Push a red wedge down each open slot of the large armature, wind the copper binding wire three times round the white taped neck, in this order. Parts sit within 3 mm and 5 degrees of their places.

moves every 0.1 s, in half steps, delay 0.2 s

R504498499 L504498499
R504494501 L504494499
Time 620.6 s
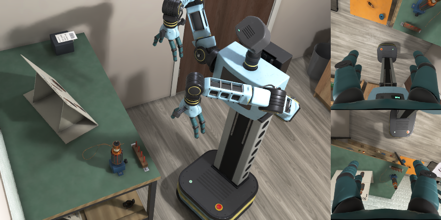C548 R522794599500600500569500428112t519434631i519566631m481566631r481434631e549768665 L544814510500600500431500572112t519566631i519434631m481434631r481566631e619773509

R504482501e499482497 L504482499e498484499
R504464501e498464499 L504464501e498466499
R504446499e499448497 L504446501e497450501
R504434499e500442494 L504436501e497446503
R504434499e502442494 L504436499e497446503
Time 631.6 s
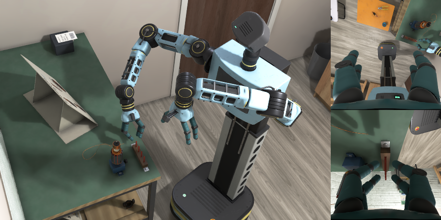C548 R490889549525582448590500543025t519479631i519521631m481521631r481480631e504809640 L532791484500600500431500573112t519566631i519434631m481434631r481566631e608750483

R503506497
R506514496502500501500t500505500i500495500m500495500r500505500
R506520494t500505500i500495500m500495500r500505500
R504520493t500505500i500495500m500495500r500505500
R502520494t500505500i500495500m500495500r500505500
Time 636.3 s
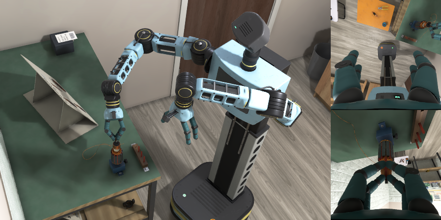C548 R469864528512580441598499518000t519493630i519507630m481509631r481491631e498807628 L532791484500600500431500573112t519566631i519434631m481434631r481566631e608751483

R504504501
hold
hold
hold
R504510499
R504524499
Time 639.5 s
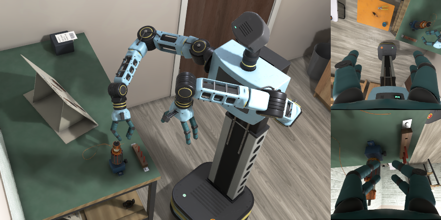C548 R479878539517581444595501530025t519479631i519521631m481521631r481479631e501809635 L532791485500600500431500573112t519566631i519434631m481434631r481566631e608751483

R555550505e497510491
R532538500e496510488
R515520499e496504492
R509508499e496502492
R504500499e497502495
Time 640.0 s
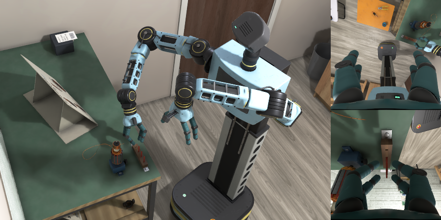C548 R492889542524582448590500543025t519479631i519521631m481521631r481479631e502810636 L532791484500600500431500573112t519566631i519434631m481434631r481566631e608751483

hold
hold
R503504497t500504500i500496500m500496500r500503500
R506512496500498500500t500505500i500495500m500495500r500505500
R507518492t500505500i500495500m500495500
R507520492t500505500i500495500m500495500r500505500
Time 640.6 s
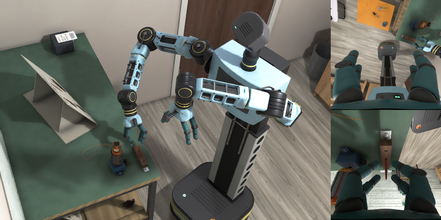C548 R493890542524582448590500543021t519481631i519519631m481519631r481480631e502811636 L532791484500600500431500573112t519566631i519434631m481434631r481566631e608751483

R507518492t500505500i500495500m500495500r500505500
R506516494t500505500i500495500m500495500r500505500
Rt500505500i500495500m500495500r500505500
R504504499t500505500i500495500m500495500r500505500
Rt500505500i500495500m500495500r500505500
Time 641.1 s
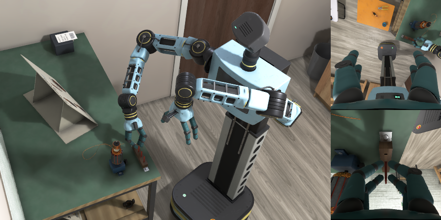C548 R493894540525582449590500544006t519489631i519512631m481512631r481488631e501813633 L532791484500600500431500573112t519566631i519434631m481434631r481566631e608751483

Rt500504500i500495500m500499500r500501500
Rt500502499i500497499m500496498r500504498
R503496499t500505497i500492496m500490496r500509496
R503482499t500502498i500496497m500494497r500505497
R503464499i500497498r500505498
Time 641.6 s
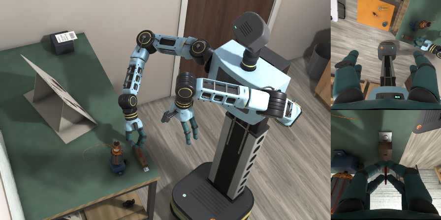C548 R494895540525582448590500544000t519494631i519507631m481509631r481490631e501813633 L532791484500600500431500573112t519566631i519434631m481434631r481566631e608751483

R498438499500506500500
R491420501500512500500m500495498
R481420500500524500500
R470432501500532500500
R468450500500534500500
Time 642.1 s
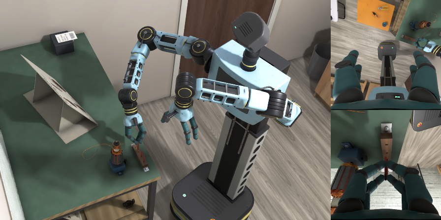C548 R492884540522582447592500540000t519494630i519507630m481509631r481490631e502810636 L532791484500600500431500573112t519566631i519434631m481434631r481566631e608751483

R471462499500530500500
R484478499501520498500
R494488500
R500494500500504500500
hold
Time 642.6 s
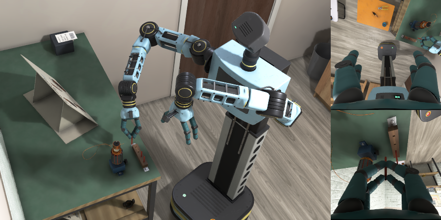C548 R486875540511582444598500520000t519494630i519507630m481509631r481490631e503806640 L532791484500600500431500573112t519566631i519434631m481434631r481566631e608751483

hold
hold
R504484499500510500500
R507468498500522500500
R509450492497548501500
R511440485497570501500
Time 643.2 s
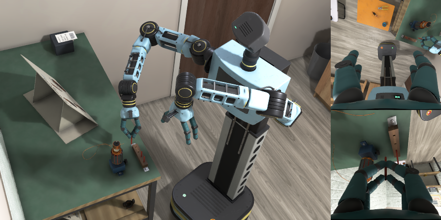C548 R486874540510582444598500517000t519494630i519507630m481509631r481490631e504806640 L532791484500600500431500573112t519566631i519434631m481434631r481566631e608751483

R509444471497586501500
R504456461497596501500
R492470449495600503500e460518430
R483482442495598503500e452526402
R476494444495578503500e459530400
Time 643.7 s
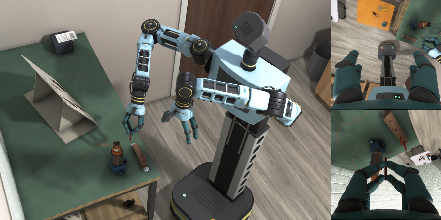C548 R487864536482582446595501469000t519494630i519507630m481509631r481490631e504805641 L533791485500600500431500573112t519566631i519434631m481434631r481566631e608751483

R476504452497556503500e470528412
R480508466499530502500
R485508476499514502500
R491506489
R496502494
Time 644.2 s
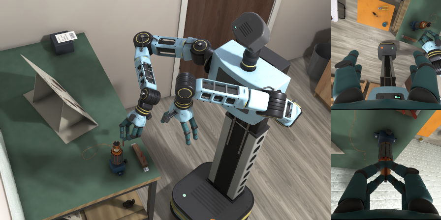C548 R481863526456580461567500425000t519494630i519507630m481509631r481490631e496810623 L532791484500600500431500573112t519566631i519434631m481434631r481566631e608751483

R501500498
hold
hold
hold
R502500501
hold
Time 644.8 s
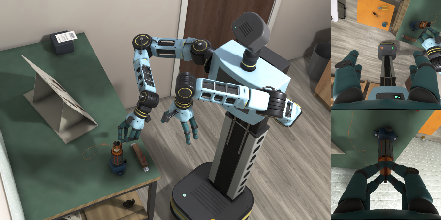C548 R479864524455580461565500424000t519494630i519507630m481509631r481490631e496810621 L532791484500600500431500573112t519566631i519434631m481434631r481566631e608751483

R502502501
R504504501
R504506499
R504508499
hold
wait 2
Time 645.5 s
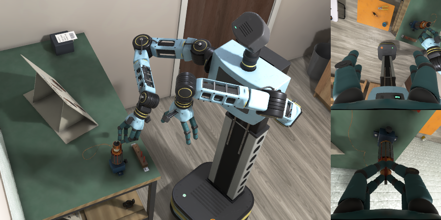C548 R479865524455580461565500424000t519494630i519507630m481509631r481490631e496811621 L532791484500600500431500573112t519566631i519434631m481434631r481566631e608751483

hold
R502510501
R502524501
R504538501
R504542501
R504540501
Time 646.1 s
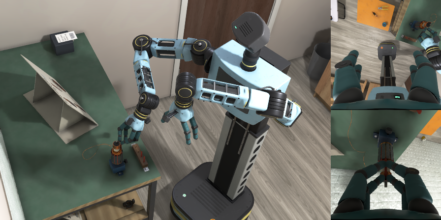C548 R479867524455580461565500424000t519494630i519507630m481509631r481490631e496812621 L532791484500600500431500573112t519566631i519434631m481434631r481566631e608751483

R502532501
R504520501
hold
hold
hold
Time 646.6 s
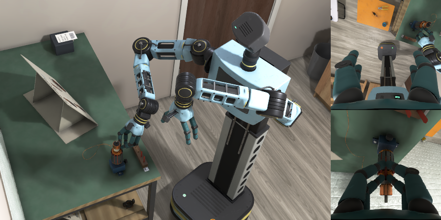C548 R479875524455580461565500424000t519494630i519507630m481509631r481490631e496815620 L532791484500600500431500573112t519566631i519434631m481434631r481566631e608751483

R503498499
Rt500501499i500498498m500496498r500504498
Rt500496500i500503500m500501499r500499499
Rt500489501i500510501m500508500r500492500
Rt500486501i500513501m500511500r500490500
R504498501m500510501r500491501
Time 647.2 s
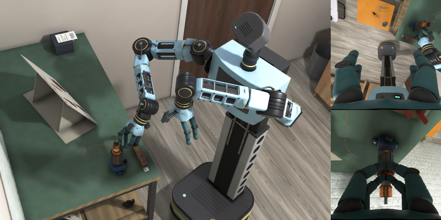C548 R479876524455580461565500424000t519493630i519508630m481509631r481490631e496815620 L532791484500600500431500573112t519566631i519434631m481434631r481566631e608751483

Rt500495500m500506500
hold
Rr500499500
R507498504
R519496513500496500500
R532496525500482500500
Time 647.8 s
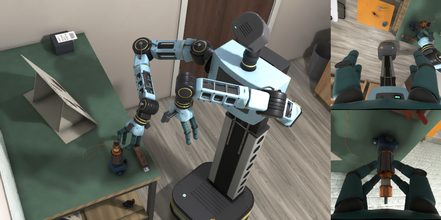C548 R479876524455580461565500424025t519479631i519520631m481520631r481480631e496815620 L532791484500600500431500573112t519566631i519434631m481434631r481566631e608751483

R544500540501452498500
R548506545503422499500
R546514545503402499500
R541522537503396499500
R531528527501394498500
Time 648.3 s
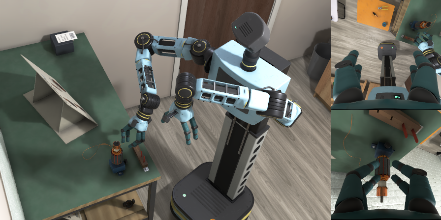C548 R486876530465581453581501441025t519479631i519521631m481521631r481479631e499812630 L532791484500600500431500573112t519566631i519434631m481434631r481566631e608751483

R526532517501396498500
R521540507501396498500
R521544499499406497500
R519542494497434497500
R515534494498462499500
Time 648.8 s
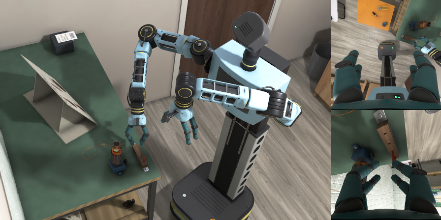C548 R493883536507583444599500514025t519479631i519521631m481521631r481479631e502808636 L532791484500600500431500573112t519566631i519434631m481434631r481566631e608751483

R509520497
hold
hold
hold
hold
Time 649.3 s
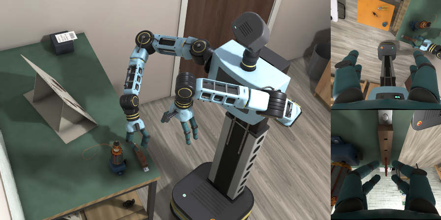C548 R496889535525582448590500543025t519479631i519521631m481521631r481479631e500812631 L532791484500600500431500573112t519566631i519434631m481434631r481566631e608751483

R503506497t500505500i500495500m500495500r500506500e496498492
R506514496e496500488
R507518492t500505500i500495500
R509520492t500505500i500495500m500495500r500506500
R507520492499500502500t500505500i500495500r500506500
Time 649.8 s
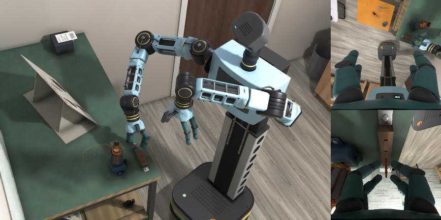C548 R496891534525582449590500543017t519483631i519517631m481517631r481484631e499812630 L532791484500600500431500573112t519566631i519434631m481434631r481566631e608751483

R506518494t500505500i500495500m500495500r500506500
Rt500505500i500495500m500495500r500506500
Rt500505500i500495500m500495500r500506500
Rt500505500i500495500m500498500r500503500
Rt500504500i500495500m500501500r500500499
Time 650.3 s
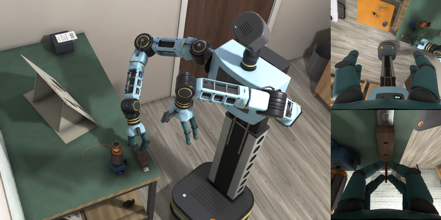C548 R497895533525582448590500543003t519491631i519510631m481511631r481491632e499814627 L532791484500600500431500573112t519566631i519434631m481434631r481566631e608750483

Rt500502499i500496498m500495498r500506497
R502496501t500505496i500491495m500488495r500512494
R502484501t500502498i500496497m500493497r500507497
R502466501i500497498m500494498r500506498
R498442499500504500500
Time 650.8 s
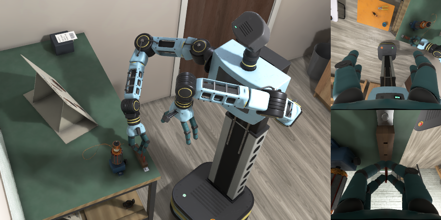C548 R497895533525582448590500543000t519494630i519506630m481510631r481493631e499814627 L532791484500600500431500573112t519566631i519434631m481434631r481566631e608750483

R492426499498512499500
R483432501498522499500
R475446500500532500500i500497499
R470462501500534500500
R471474499500532500500
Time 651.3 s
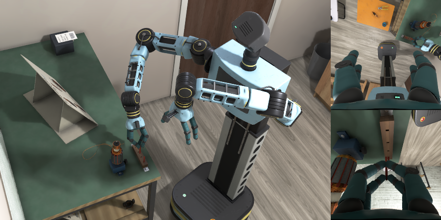C548 R495883533520582446594500535000t519494630i519507630m481511631r481492631e500810632 L532791484500600500431500573112t519566631i519434631m481434631r481566631e608750483

R481486500500522500500
R492492499
hold
hold
hold
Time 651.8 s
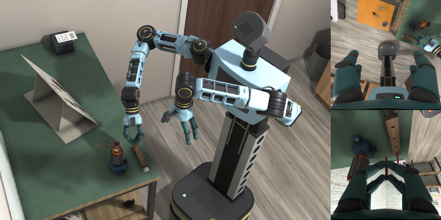C548 R489878533510582443598500518000t519494630i519507630m481511631r481492631e501808634 L532791484500600500431500573112t519566631i519434631m481434631r481566631e608750483

R506482500500512500500
R509464499500528500500
R512444496500556500500
R516436490500580500500
R515438480497598501500
R509446471496606501500e476506450
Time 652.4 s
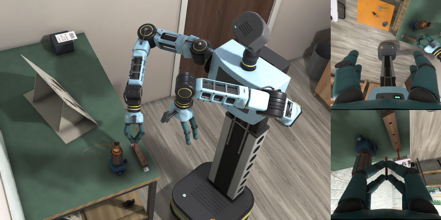C548 R490874533502582443600500504000t519494630i519507630m481511631r481492631e501806636 L532791484500600500431500573112t519566631i519434631m481434631r481566631e608750483

R503458465495608503500
R497470463495608503500 L503500499
R490480459497610503500
R484488459497608503500
R477496461499594502500e487524361
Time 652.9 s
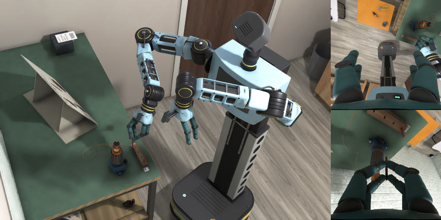C548 R490863528462581456576500435000t519494630i519507630m481511631r481492631e497808626 L532791484500600500431500573112t519566631i519434631m481434631r481566631e608751483

R471504465499576502500
R470508475501548503500
R473510485
hold
R494504500500502500500
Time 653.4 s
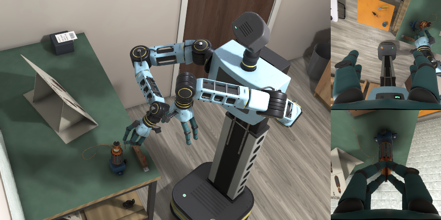C548 R484863520442580486522499402000t519494630i519507630m481511631r481492631e494813601 L532791484500600500431500573112t519566631i519434631m481434631r481566631e608750483

hold
hold
hold
R503500499
hold
R502502501
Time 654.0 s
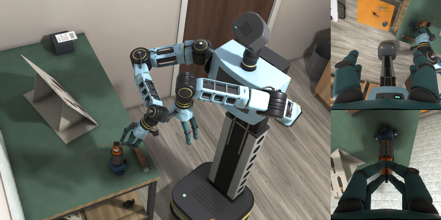C548 R481864520442580489518500402000t519494630i519507630m481511631r481492631e494813600 L532791484500600500431500573112t519566631i519434631m481434631r481566631e608750483

R502504501
R502506501
R502508501
hold
hold
hold
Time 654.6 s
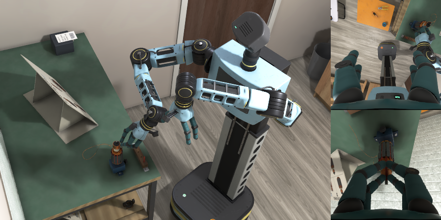C548 R481865520441580489518500402000t519494630i519507630m481511631r481492631e494814599 L532791484500600500431500573112t519566631i519434631m481434631r481566631e608750483

hold
R504510501
R504524501
R504538499
R503542499
R502540501
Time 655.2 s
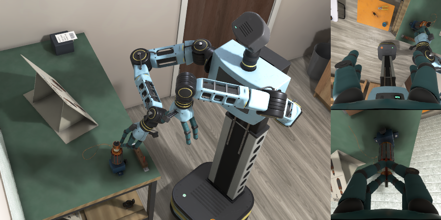C548 R481867520442580489518500402000t519494630i519507630m481511631r481492631e494814599 L532791484500600500431500573112t519566631i519434631m481434631r481566631e608750483

R504534501
R504520501
hold
hold
hold
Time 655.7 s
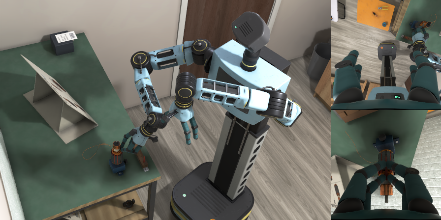C548 R481875520442580489518500402000t519494630i519507630m481511631r481492631e495818599 L532791484500600500431500573112t519566631i519434631m481434631r481566631e608750483

hold
Rt500498500i500501499m500498498r500502498
Rt500491500i500508500m500505499r500493499
Rt500486501i500513501m500509500r500488500
Ri500512501m500510500r500487500
Rm500507500r500492500
Rm500503500
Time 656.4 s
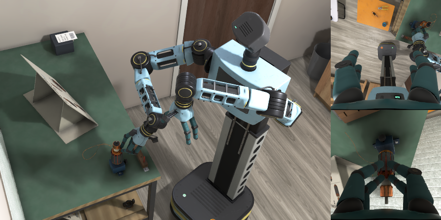C548 R481875519442580489518500402011t519486631i519513631m481514631r481487631e495818599 L532791484500600500431500573112t519566631i519434631m481434631r481566631e608750483

hold
R506498502500498500500
R521496507500492500500
R538496512500482500500
R549498523500452500500
